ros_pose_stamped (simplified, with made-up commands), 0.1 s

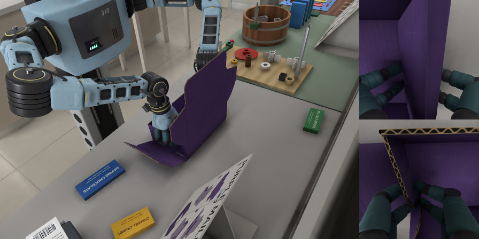R 465 -76 832, 14 6 -99, 3 100 7, 0, tips 19 -18 134, 19 -2 123, -19 6 129, -19 -8 129. L 475 128 807, 0 0 -100, 4 100 0, 32, tips 19 18 109, 19 -31 115, -19 -35 118, -19 18 109. Base. Camera 903 -520 1486, -49 55 -67, 79 61 -8
right_pose: {position: {x: 0.4648, y: -0.0761, z: 0.8321}, orientation: {x: 0.016, y: 0.997, z: 0.032, w: 0.069}}
right_gripper: {position: 0.0000}
right_thumb: {thumb_x: 0.0186, thumb_y: -0.0181, thumb_z: 0.1342}
right_index: {index_x: 0.0186, index_y: -0.0024, index_z: 0.1227}
right_middle: {middle_x: -0.0186, middle_y: 0.0062, middle_z: 0.1285}
right_ring: {ring_x: -0.0186, ring_y: -0.0084, ring_z: 0.1287}
left_pose: {position: {x: 0.4751, y: 0.1275, z: 0.8069}, orientation: {x: 0.019, y: 1.000, z: 0.000, w: 0.000}}
left_gripper: {position: 0.0324}
left_thumb: {thumb_x: 0.0188, thumb_y: 0.0177, thumb_z: 0.1089}
left_index: {index_x: 0.0186, index_y: -0.0309, index_z: 0.1147}
left_middle: {middle_x: -0.0186, middle_y: -0.0348, middle_z: 0.1177}
left_ring: {ring_x: -0.0186, ring_y: 0.0184, ring_z: 0.1093}
base: {forward: 0.0000, left: 0.0000, turn_left: 0.000}

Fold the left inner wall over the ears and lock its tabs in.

right_pose: {position: {x: 0.4655, y: -0.0762, z: 0.8292}, orientation: {x: 0.016, y: 0.997, z: 0.033, w: 0.068}}
right_gripper: {position: 0.0003}
right_thumb: {thumb_x: 0.0186, thumb_y: -0.0130, thumb_z: 0.1330}
right_index: {index_x: 0.0186, index_y: -0.0083, index_z: 0.1188}
right_middle: {middle_x: -0.0186, middle_y: -0.0048, middle_z: 0.1229}
right_ring: {ring_x: -0.0186, ring_y: 0.0038, ring_z: 0.1232}
left_pose: {position: {x: 0.4748, y: 0.1277, z: 0.8089}, orientation: {x: 0.020, y: 1.000, z: 0.000, w: 0.000}}
left_gripper: {position: 0.0304}
left_thumb: {thumb_x: 0.0188, thumb_y: 0.0169, thumb_z: 0.1080}
left_index: {index_x: 0.0186, index_y: -0.0296, index_z: 0.1162}
left_middle: {middle_x: -0.0186, middle_y: -0.0293, middle_z: 0.1168}
left_ring: {ring_x: -0.0186, ring_y: 0.0158, ring_z: 0.1074}
base: {forward: 0.0001, left: 0.0000, turn_left: 0.000}
